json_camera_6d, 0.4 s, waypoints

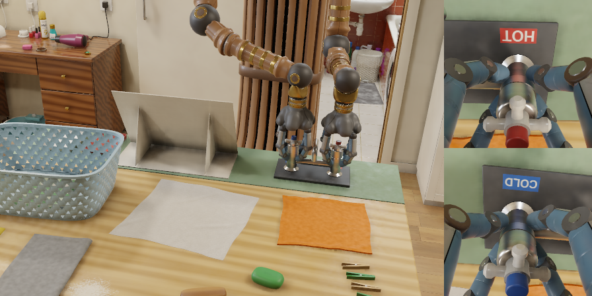R 245 20 1847, -3 90 44, 62 36 -70, 37, tips 0 -29 179, 28 -1 179, 0 27 179, -28 0 179. L 392 37 1821, -2 89 45, 83 -23 51, 35, tips 0 27 178, 28 0 178, 0 -28 178, -27 1 179. Base. Camera 899, 2 -90 -44
{"right": {"position": [0.245, 0.020, 1.847], "rotation": [0.786, -0.252, 0.564, 0.618, 0.359, -0.700], "gripper": 0.037, "thumb": [0.000, -0.029, 0.179], "index": [0.028, -0.001, 0.179], "middle": [0.000, 0.027, 0.179], "ring": [-0.028, 0.000, 0.179]}, "left": {"position": [0.392, 0.037, 1.821], "rotation": [-0.558, -0.383, 0.736, 0.830, -0.232, 0.508], "gripper": 0.035, "thumb": [0.000, 0.027, 0.178], "index": [0.028, 0.000, 0.178], "middle": [0.000, -0.028, 0.178], "ring": [-0.027, 0.001, 0.179]}, "base": [0.000, 0.000, 0.000]}

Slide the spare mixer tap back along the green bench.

{"right": {"position": [0.245, 0.019, 1.847], "rotation": [0.783, -0.257, 0.567, 0.622, 0.360, -0.695], "gripper": 0.015, "thumb": [0.000, 0.005, 0.158], "index": [-0.018, 0.000, 0.146], "middle": [0.000, -0.017, 0.146], "ring": [0.014, 0.000, 0.148]}, "left": {"position": [0.391, 0.036, 1.820], "rotation": [-0.565, -0.376, 0.734, 0.824, -0.230, 0.517], "gripper": 0.014, "thumb": [0.000, -0.004, 0.159], "index": [-0.015, 0.000, 0.147], "middle": [0.000, 0.017, 0.146], "ring": [0.016, 0.000, 0.147]}, "base": [0.000, 0.000, 0.000]}
